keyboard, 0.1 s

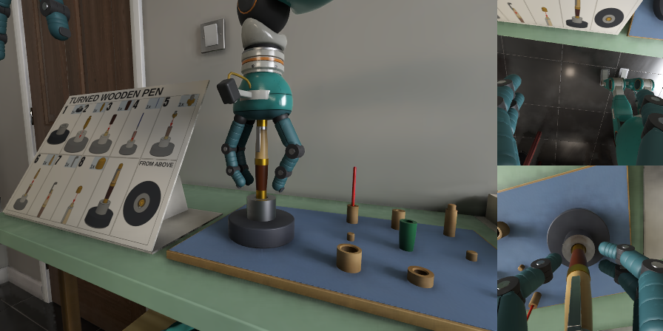R 18 60 354, -1 100 2, -82 -2 57, 42, tips 0 -30 146, 12 29 147, -12 29 147. L -267 -116 293, 0 100 0, 93 0 -37, 126, tips 0 75 145, 12 -74 147, -12 -74 147. Head 22 7. Camera 942, 0 12 99, 100 0 0

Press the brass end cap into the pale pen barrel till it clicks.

R> r2 q1
